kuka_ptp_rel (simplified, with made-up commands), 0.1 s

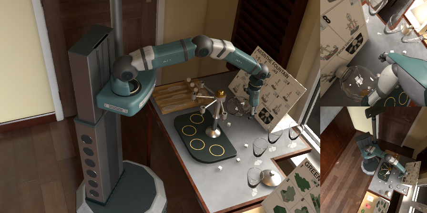R joints -32 70 54 62 84, 579 366 127, -43 43 -79, 43 -67 -61, 96, tips 15 -36 106, 21 130 107, 4 130 108. Torso joints 706. Base. Camera 627 -1175 1415, -24 70 -67, 94 35 4

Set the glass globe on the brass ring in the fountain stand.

PTP_REL {A1 -0.10, A2 0.44, A3 -0.70, A4 0.43, A5 0.74}
